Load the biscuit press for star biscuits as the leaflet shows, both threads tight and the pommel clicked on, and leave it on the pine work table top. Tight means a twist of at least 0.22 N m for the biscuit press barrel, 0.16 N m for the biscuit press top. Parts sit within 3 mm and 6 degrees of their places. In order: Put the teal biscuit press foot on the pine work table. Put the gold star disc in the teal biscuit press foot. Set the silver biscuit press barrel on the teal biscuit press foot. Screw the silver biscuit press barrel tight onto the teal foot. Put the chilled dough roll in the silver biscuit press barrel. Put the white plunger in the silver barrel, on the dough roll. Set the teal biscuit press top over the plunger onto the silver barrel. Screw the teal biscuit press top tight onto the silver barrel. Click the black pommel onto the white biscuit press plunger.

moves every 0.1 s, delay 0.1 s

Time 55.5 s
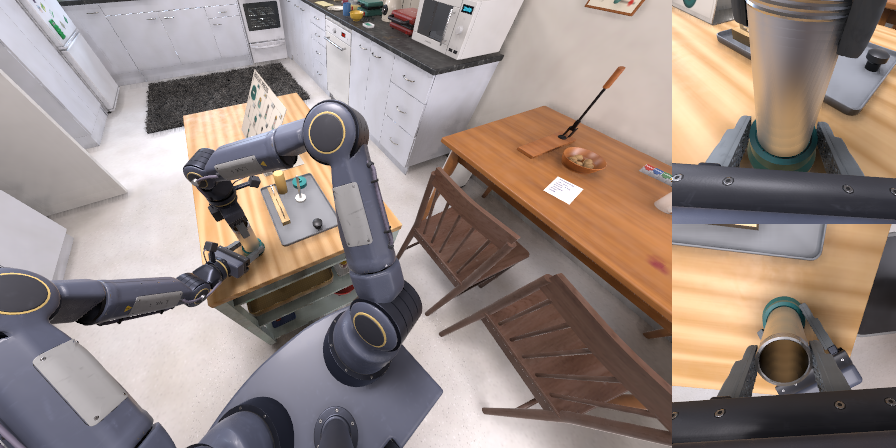C554 R434637347500600500549500413050e505550333 L435661349539541583590500457065e400568266

R501500499500510500500
hold
R500499499500499500500
R500499499500489500500
R500499499500476500500
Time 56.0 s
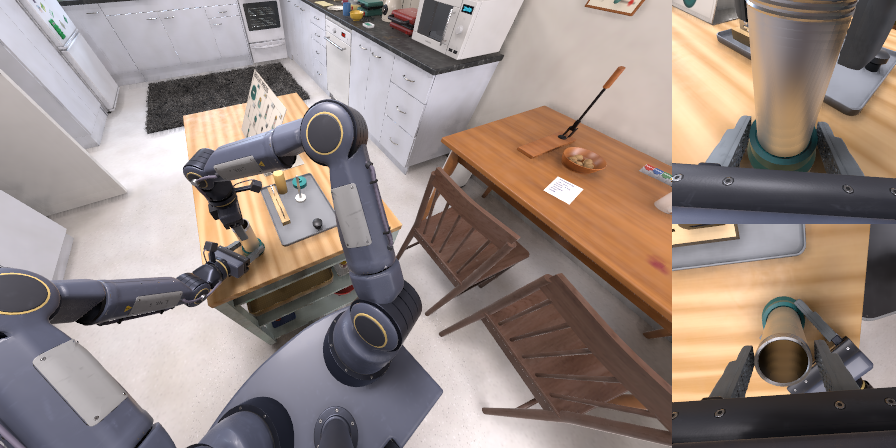C554 R434637347501600500543500410060e505550332 L435661349539541583590500457065e400568266

R501499500500462500500
R501499500500452500500
R501499499500448500500
R501500499500446501500
R501500499500446500500
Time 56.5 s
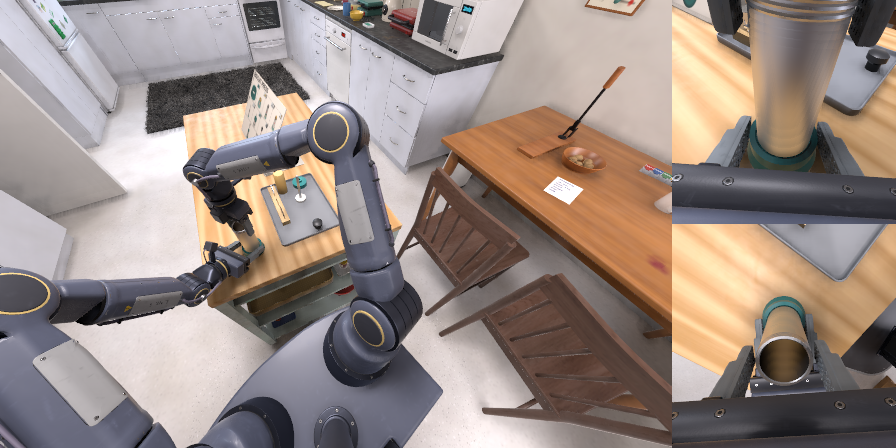C554 R434637347500600500597500474060e508553337 L435661349539541583590500457065e400568266

R501499499500446500500
R500499499500447500500
R500499500500445500500
R500500499500445500500
R500500499500446501500e504514513
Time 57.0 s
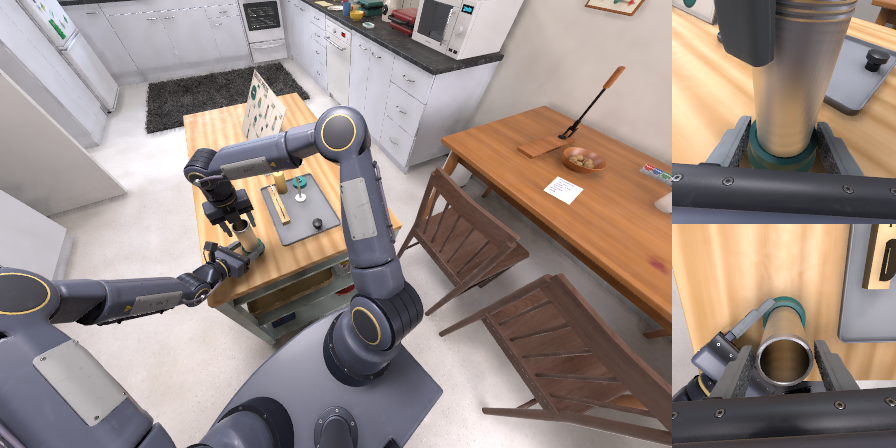C554 R434637347500600500581500558060e509557341 L435661349539541583590500457065e400568266

R501499499500446500500
R501499500500447500500
R500499499500445500500
R501500499500446500500
R501500499500445500500
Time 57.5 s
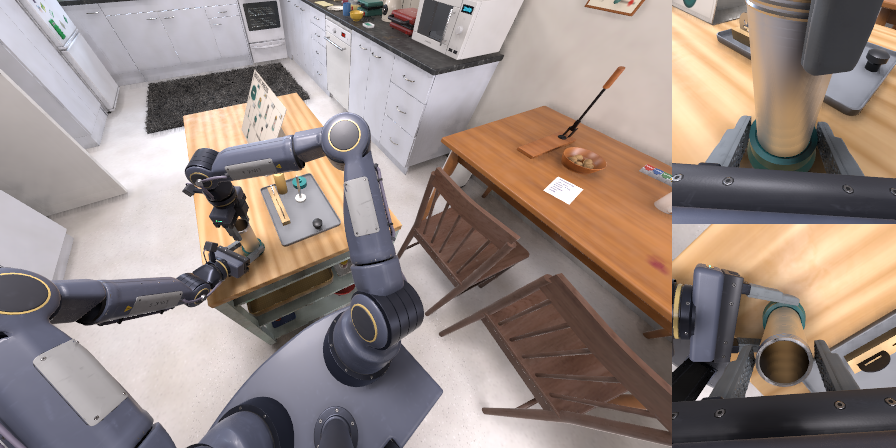C554 R434637347500600500488500599060e511565348 L435661349539541583590500457065e400568266

R501500499500447500500
R500499499500446500500
R500499499500446500500
R500499499500446500500
R500499499500445500500
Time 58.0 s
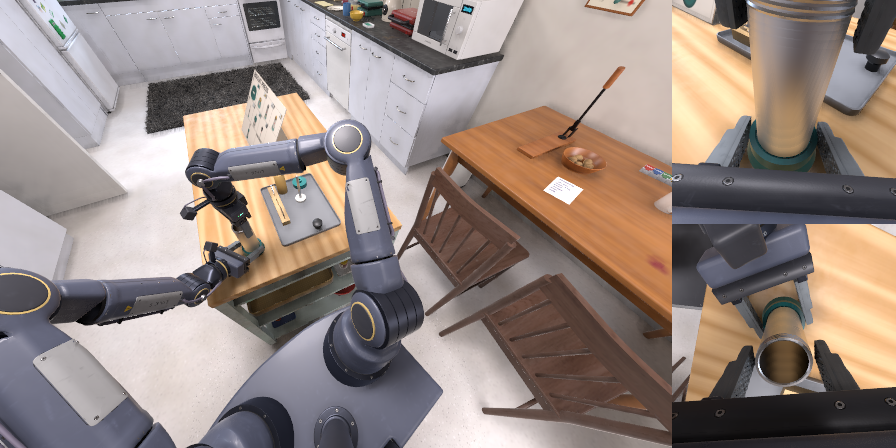C554 R434637347500600500412500547060e512570351 L435661349539541583590500457065e400568266

R501500500500445500500
R501500499500446500500e499516508
R501499499500446500500
R500499499500447500500
R500499499500447500500
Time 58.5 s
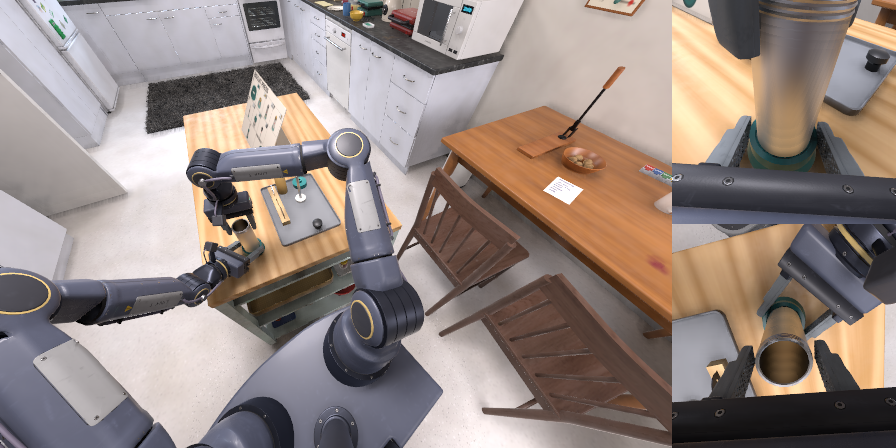C554 R434638347500600500412500453060e512577355 L435661349539541583590500457065e400568266

R500500499500446500500
R501500499500452500500
R500499499500462500500
R501499499501476500500
hold
